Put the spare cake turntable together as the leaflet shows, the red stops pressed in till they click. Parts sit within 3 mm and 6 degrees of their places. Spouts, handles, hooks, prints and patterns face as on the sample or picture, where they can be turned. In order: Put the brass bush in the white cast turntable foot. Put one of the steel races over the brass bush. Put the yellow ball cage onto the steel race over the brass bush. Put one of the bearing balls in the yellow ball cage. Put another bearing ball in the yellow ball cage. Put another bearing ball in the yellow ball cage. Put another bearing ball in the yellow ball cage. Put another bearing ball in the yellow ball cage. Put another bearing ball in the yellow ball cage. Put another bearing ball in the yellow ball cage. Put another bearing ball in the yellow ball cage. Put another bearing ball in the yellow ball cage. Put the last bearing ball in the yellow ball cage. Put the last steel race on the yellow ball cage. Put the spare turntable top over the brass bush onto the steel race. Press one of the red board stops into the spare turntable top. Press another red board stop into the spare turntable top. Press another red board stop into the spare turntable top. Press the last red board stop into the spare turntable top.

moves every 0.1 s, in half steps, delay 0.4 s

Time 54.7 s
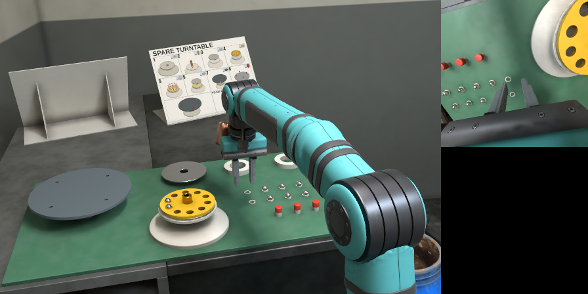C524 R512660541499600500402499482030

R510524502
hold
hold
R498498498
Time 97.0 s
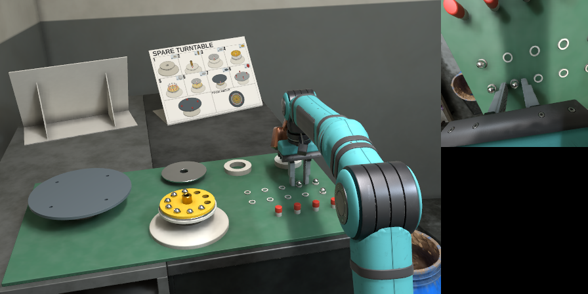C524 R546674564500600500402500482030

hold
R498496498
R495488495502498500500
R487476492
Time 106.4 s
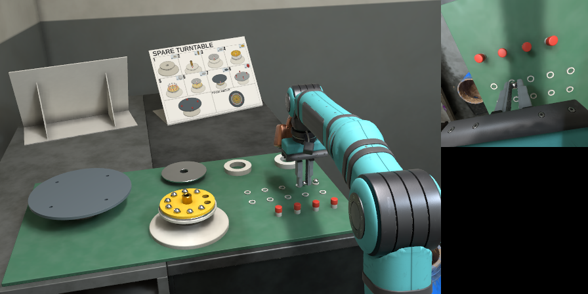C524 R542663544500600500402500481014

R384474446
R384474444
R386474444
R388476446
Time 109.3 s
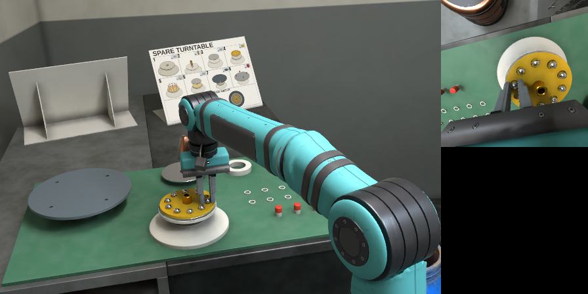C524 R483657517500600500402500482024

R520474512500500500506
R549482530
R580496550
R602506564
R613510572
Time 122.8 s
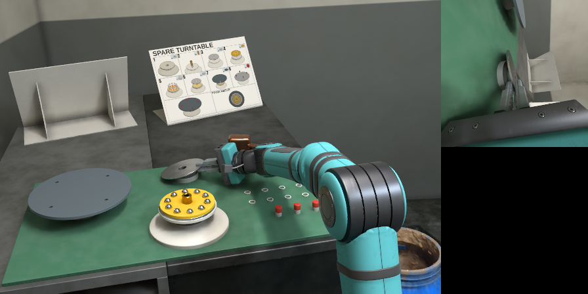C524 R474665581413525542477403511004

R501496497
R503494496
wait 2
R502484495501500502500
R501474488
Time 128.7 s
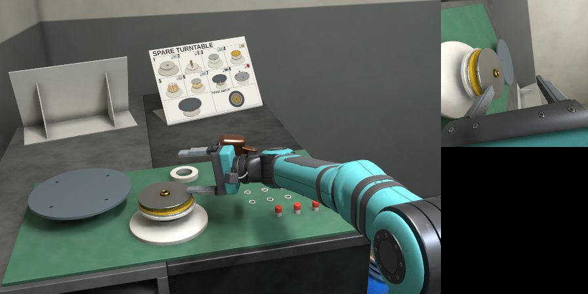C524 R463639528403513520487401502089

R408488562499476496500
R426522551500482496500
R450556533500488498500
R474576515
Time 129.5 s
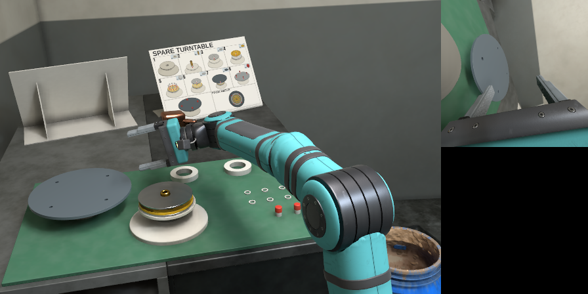C524 R435638547402519496481402499089

hold
hold
hold
R496504498
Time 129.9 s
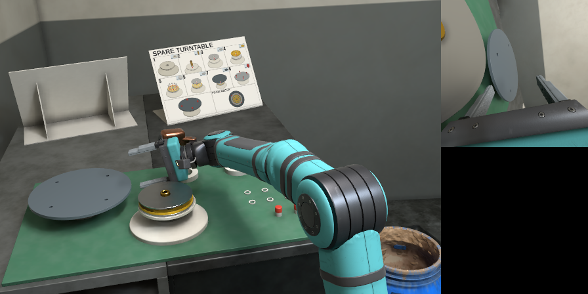C524 R435650547402519496481402499089

R488512496
R476520496
R466520495
R456514495
R448506495
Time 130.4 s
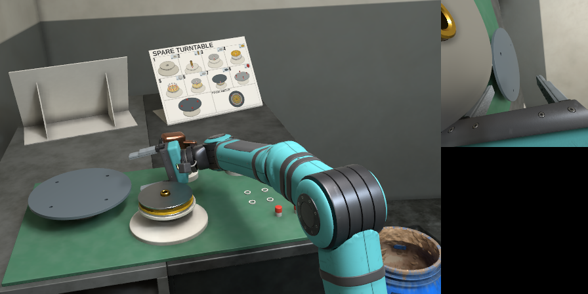C524 R434652547402519496481402499089

R444500495
R446498495
R456496497
R466496495
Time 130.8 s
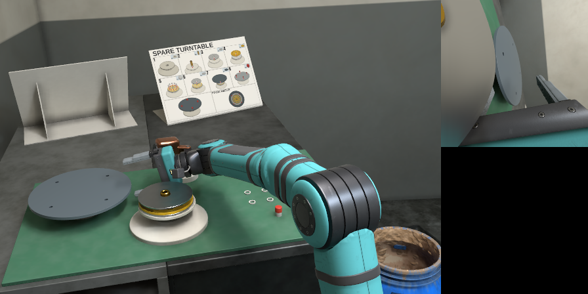C524 R428655547402519496481402499089

R482496498
hold
hold
R502496498500500500460
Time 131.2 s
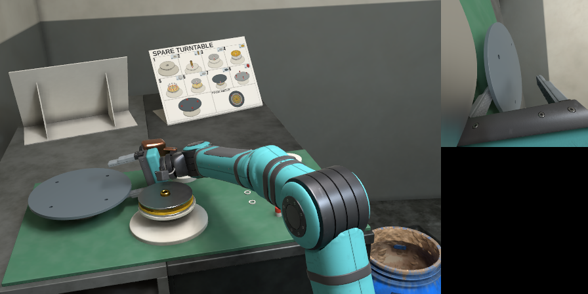C524 R419655546402519496481402499089

R502498498500500500460
R502496498500500500460
R500496498500500502460
R500496498500500500463
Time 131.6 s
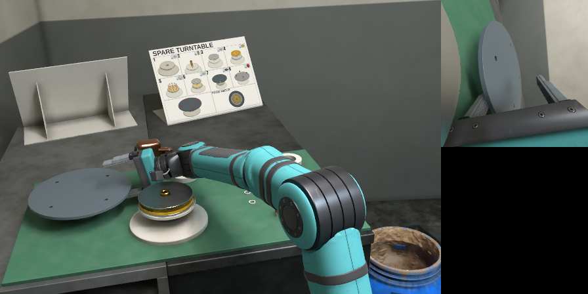C524 R417655546402519496481402499087

hold
hold
hold
hold
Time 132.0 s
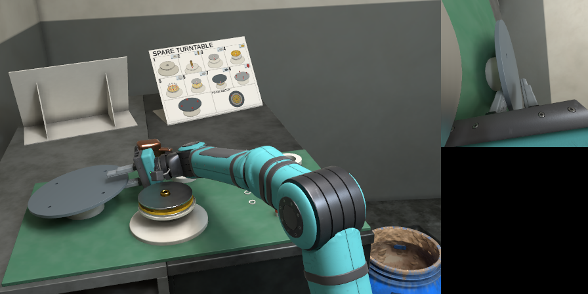C524 R417655546402519496481402499008

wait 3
R504496500
hold
hold
R504486498
R504472498
R504452498
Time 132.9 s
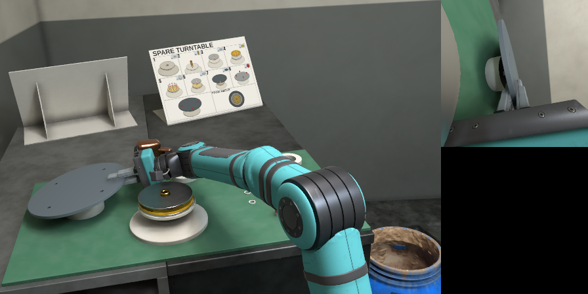C524 R417655546402519496481402499008

R504434498
R514422495500500508500
R529418489500500510500
R557432477499500512500
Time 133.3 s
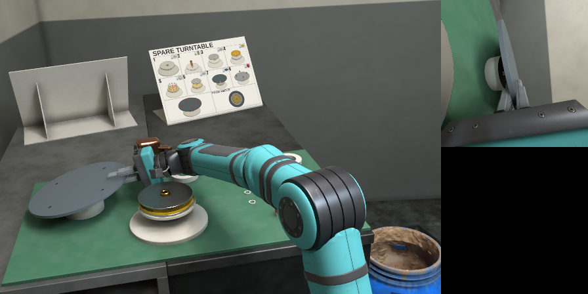C524 R417652546403522496478402499008

R580454469501500514500
R598476464501500514500
R604486463499500512500
R605490463500500512500
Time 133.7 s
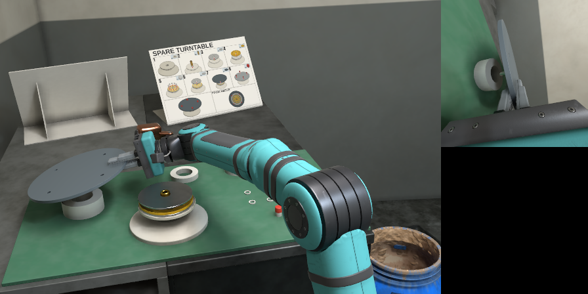C524 R423639544402519496481402499008

R603494463500500512500
R604494461499500512500
R603494461500500512500
R604492460500500512500
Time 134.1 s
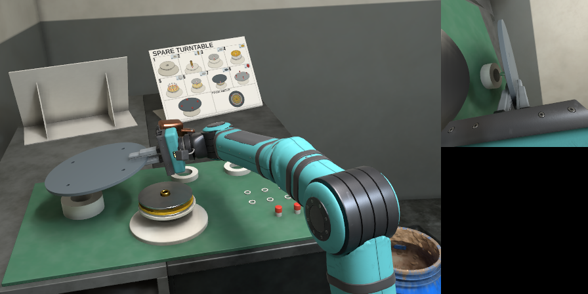C524 R439638539401515496485401499008

R604492463499502514500
R604492462499502512500
R602492462499500512500
R602492460499500512500
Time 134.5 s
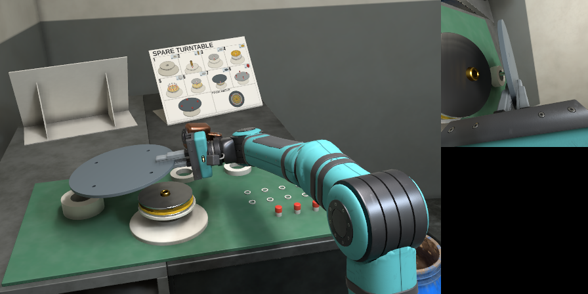C524 R457637532401510495490401499008

R600494462499500512500
R598496465499502512500
R588498466499500512500
R567504475
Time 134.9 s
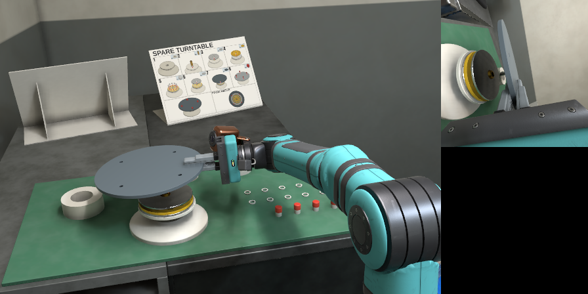C524 R475637526400506495494400500008

R543506482502500508500
hold
R506500496
hold
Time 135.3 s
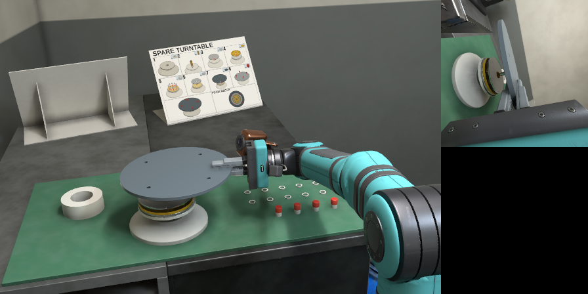C524 R490637520400501496499400500008

R500496498500500506500
R500494498500500508500
hold
hold
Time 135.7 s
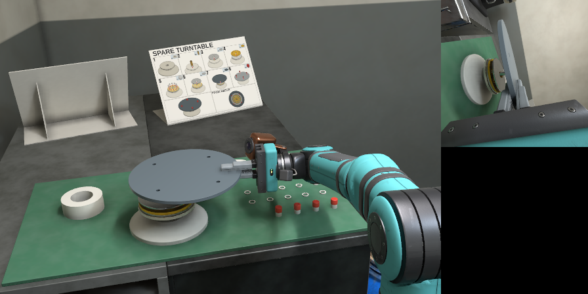C524 R493638520400501496499400499008

R492496500
R482496504
R470498505500500506500
R464498507
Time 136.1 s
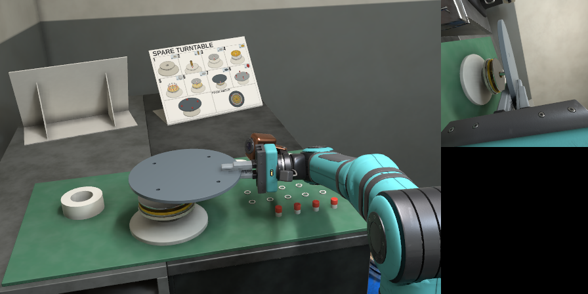C524 R493638520400500496500400500008

R462498509
R462496509
R462496511
R462496509
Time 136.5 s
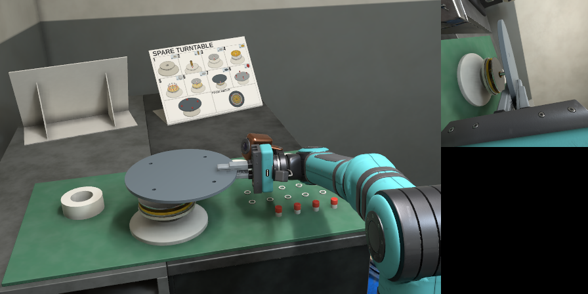C524 R489639521400499496501400500008

R468502507
R478506503
R488512500
R496516498
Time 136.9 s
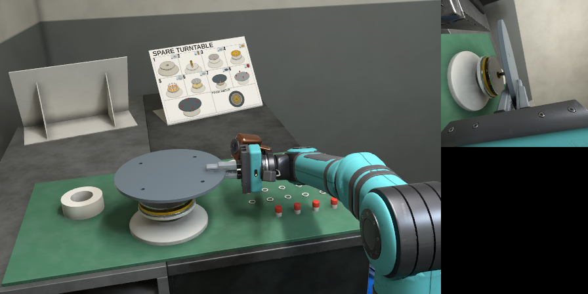C524 R481639523400499496501400500008

R500524498
R500530498
R500532498
R500530498
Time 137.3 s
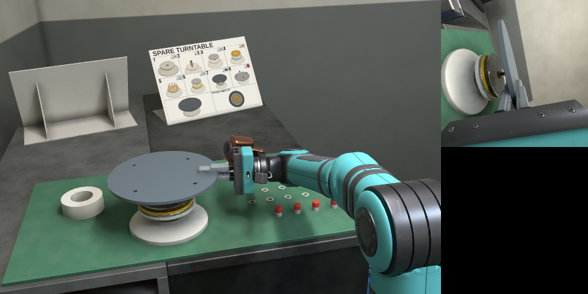C524 R479642524400499496501400500008

R500524496
R500516496
hold
R498500498
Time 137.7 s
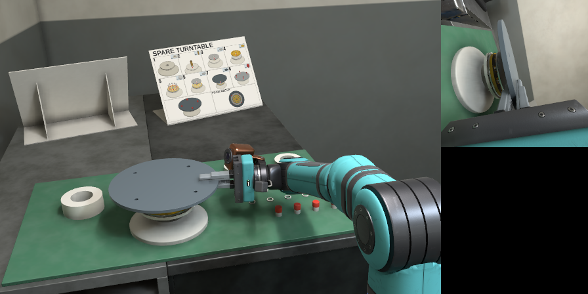C524 R479648524400499496501400500008

hold
hold
R498494500500496504500
R498490502500492504500
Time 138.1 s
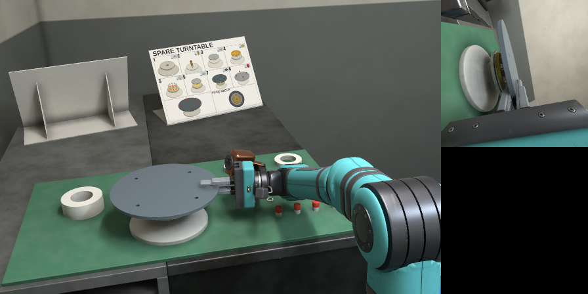C524 R479651524400499496501400500008

R498490508500486504500
R497490510500482506500
R497494510499484508500
R497500506500488502518
R498500502
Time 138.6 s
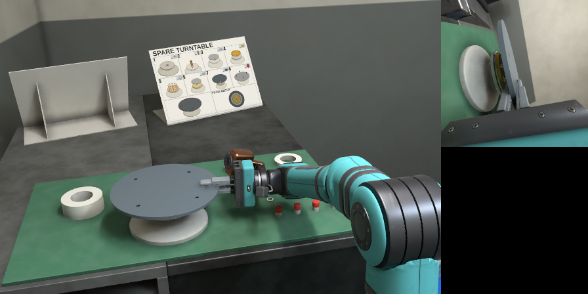C524 R479651525400500491500400500008

hold
hold
R502500498
R510498500
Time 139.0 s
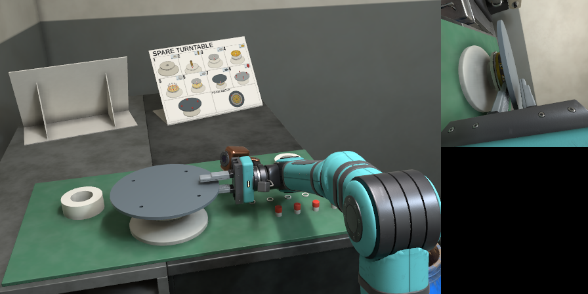C524 R479650526401500484500400500026

R520498501
R540496504
R558496507
R571496509
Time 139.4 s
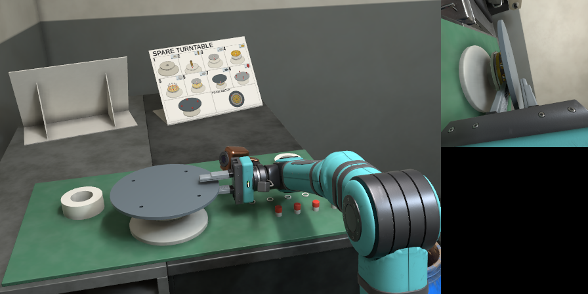C524 R479651527401499484501400500026

R573496510
R560498507
R542496505
R520498501
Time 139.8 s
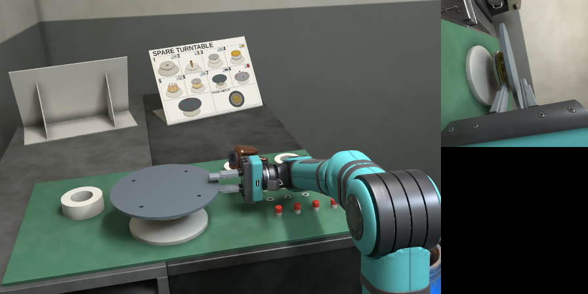C524 R488651528401499484501400500026

hold
R500498498
hold
hold
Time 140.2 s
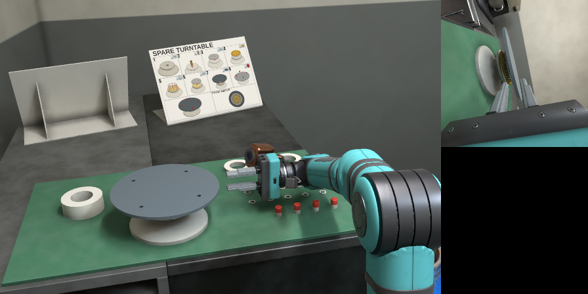C524 R496650529401499484501400500026

hold
hold
R496498497
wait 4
R503500496501500496507
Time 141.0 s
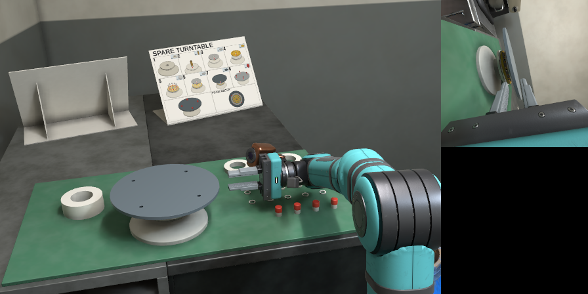C524 R496650529401499484501400500026

R505502495502500490500
R511506494505498481500
R517508495507498471500
R523512494508498463500
R527514494508500457500
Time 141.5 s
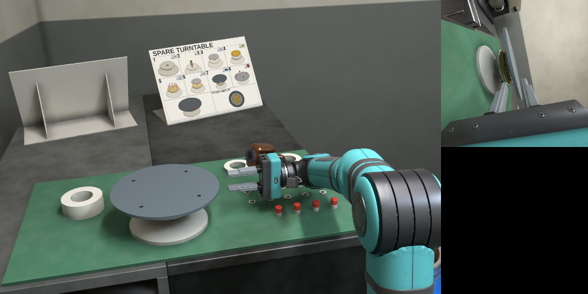C524 R496651529401501484499400500033

R527516494508500455500
R529514493510498453500
R527514492508498453500
R530514494511498453500
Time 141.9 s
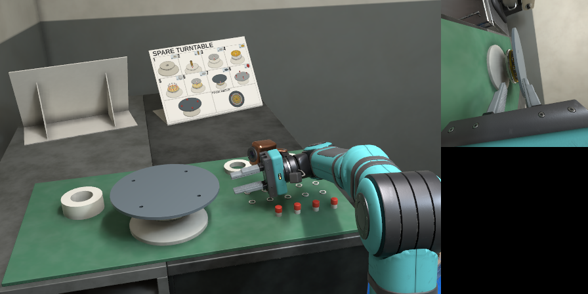C524 R501654528404524484476403495033

R529514493511500453500
R531512493510498453500
R532512495509498453500
R532512495509498453500
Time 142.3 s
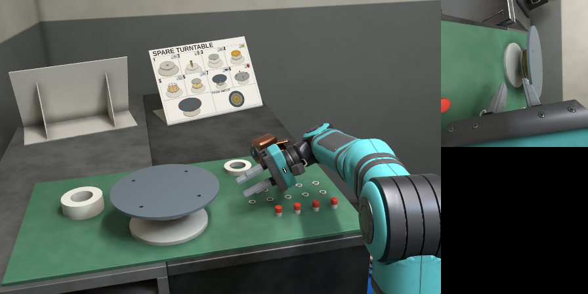C524 R505656528413548485453412490033

R532512495509500453500
R532512495511500453500
R534510495510498453500
R536508495510498453500
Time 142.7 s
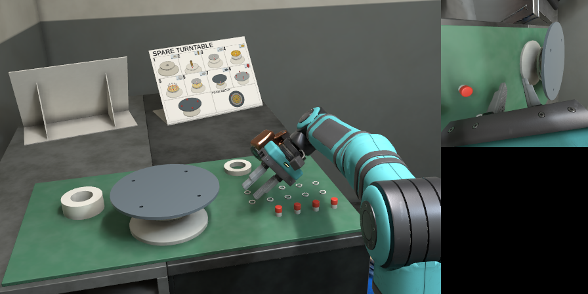C524 R511659527430570487431429485033

R536508496508498453500
R536508494509498453500
R536508496510498453500
R536508496510498453500
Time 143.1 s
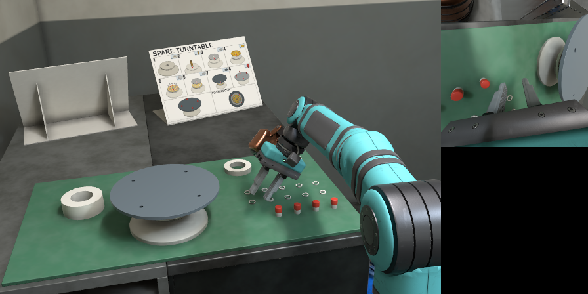C524 R517661527456589492413455481033

R534510495510500457500
R531514497507500461500
R521520497507500471500
R513522497504498480500
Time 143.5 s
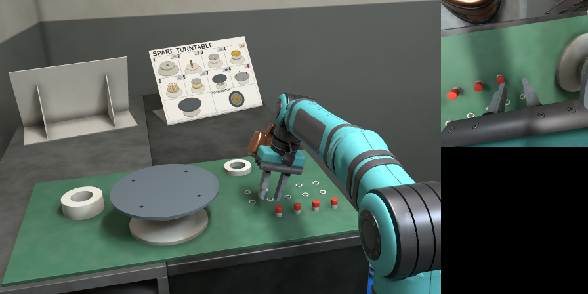C524 R524663526482598497404482478033

R505516497502498490500
hold
R500500498500500498500
hold
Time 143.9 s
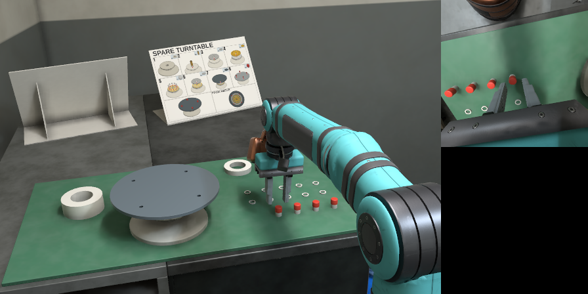C524 R527666526498600500402498478033

hold
R500504498
R500512500
R500518500
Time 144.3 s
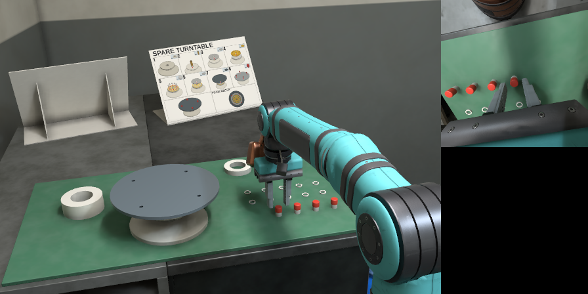C524 R527668526500600500403500478033

R500518500
R500512498
hold
hold
R500498498500500500467
